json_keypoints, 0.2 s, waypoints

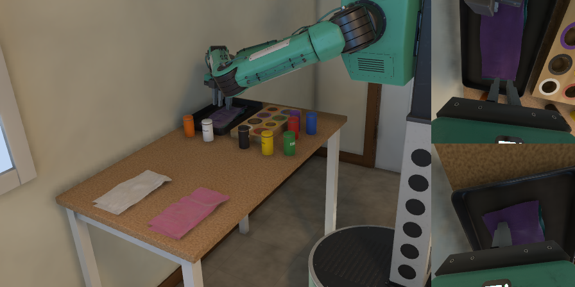R 764 -60 23, 8 0 -100, -100 -2 -8, 0. L 700 102 110, 9 1 -100, -100 -2 -9, 17. Base. Camera -415 1531 779, 57 -70 -43, -80 -60 -8
{"right": {"points": [754.1, -59.8, 142.8, 774.2, -59.7, 24.1, 754.3, -60.0, 22.4]}, "left": {"points": [689.3, 100.7, 229.7, 682.1, 101.8, 108.6, 718.5, 102.4, 111.9]}, "base": [0.0, 0.0, 0.000]}

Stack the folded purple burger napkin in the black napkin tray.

{"right": {"points": [753.7, -59.9, 156.0, 774.0, -59.8, 37.3, 753.7, -60.2, 35.5]}, "left": {"points": [689.2, 100.6, 232.1, 680.5, 101.7, 110.8, 719.8, 102.4, 114.5]}}
